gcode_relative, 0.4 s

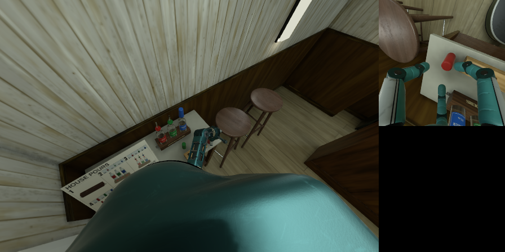R 394 -338 907, 22 -24 -94, 6 97 -23, 60, tips 0 -38 153, 33 19 152, -33 19 153. Base. Camera 92 -28 1708, 47 -22 -85, -41 -91 0

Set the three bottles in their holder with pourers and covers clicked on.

G91 G1 X1.3 Y0.5 Z-37.3 A0.0 B0.0 C0.0 S46.0
M100 (thumb) 0.0 5.5 -0.4
M100 (index) -4.5 -2.5 -0.3
M100 (middle) 3.6 -2.1 -0.8
